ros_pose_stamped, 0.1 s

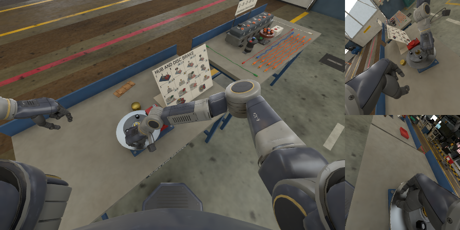R 342 172 107, 0 0 -100, -14 99 0, 12, tips 15 26 126, 15 62 126, 7 43 74, -10 40 66, -21 39 59. L 352 411 311, 1 0 -100, -70 71 0, 16, tips 15 -25 124, 15 -69 126, 6 -44 74, -10 -40 66, -22 -39 59. Base. Head 0 57. Camera 101 1 757, 54 0 -84, 0 -100 0
right_pose: {position: {x: 0.3416, y: 0.1724, z: 0.1074}, orientation: {x: -0.070, y: 0.998, z: -0.002, w: 0.002}}
right_gripper: {position: 0.0119}
right_thumb: {thumb_x: 0.0145, thumb_y: 0.0257, thumb_z: 0.1257}
right_index: {index_x: 0.0153, index_y: 0.0618, index_z: 0.1259}
right_middle: {middle_x: 0.0066, middle_y: 0.0435, middle_z: 0.0738}
right_ring: {ring_x: -0.0099, ring_y: 0.0398, ring_z: 0.0656}
right_little: {little_x: -0.0214, little_y: 0.0389, little_z: 0.0593}
left_pose: {position: {x: 0.3518, y: 0.4112, z: 0.3110}, orientation: {x: -0.381, y: 0.925, z: -0.001, w: 0.003}}
left_gripper: {position: 0.0163}
left_thumb: {thumb_x: 0.0152, thumb_y: -0.0249, thumb_z: 0.1243}
left_index: {index_x: 0.0151, index_y: -0.0687, index_z: 0.1257}
left_middle: {middle_x: 0.0063, middle_y: -0.0436, middle_z: 0.0740}
left_ring: {ring_x: -0.0100, ring_y: -0.0401, ring_z: 0.0660}
left_little: {little_x: -0.0215, little_y: -0.0393, little_z: 0.0593}
base: {forward: 0.0000, left: 0.0000, turn_left: 0.000}
head: {pan: 0.002, tilt: 0.999}

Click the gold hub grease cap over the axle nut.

right_pose: {position: {x: 0.3394, y: 0.1727, z: 0.0998}, orientation: {x: -0.069, y: 0.998, z: 0.002, w: -0.003}}
right_gripper: {position: 0.0016}
right_thumb: {thumb_x: 0.0165, thumb_y: 0.0368, thumb_z: 0.1231}
right_index: {index_x: 0.0150, index_y: 0.0622, index_z: 0.1258}
right_middle: {middle_x: 0.0066, middle_y: 0.0435, middle_z: 0.0736}
right_ring: {ring_x: -0.0100, ring_y: 0.0399, ring_z: 0.0657}
right_little: {little_x: -0.0210, little_y: 0.0390, little_z: 0.0595}
left_pose: {position: {x: 0.3522, y: 0.4117, z: 0.3102}, orientation: {x: -0.381, y: 0.925, z: -0.001, w: 0.003}}
left_gripper: {position: 0.0162}
left_thumb: {thumb_x: 0.0151, thumb_y: -0.0248, thumb_z: 0.1242}
left_index: {index_x: 0.0150, index_y: -0.0683, index_z: 0.1257}
left_middle: {middle_x: 0.0062, middle_y: -0.0439, middle_z: 0.0737}
left_ring: {ring_x: -0.0100, ring_y: -0.0402, ring_z: 0.0655}
left_little: {little_x: -0.0213, little_y: -0.0393, little_z: 0.0593}
base: {forward: 0.0000, left: 0.0001, turn_left: 0.000}
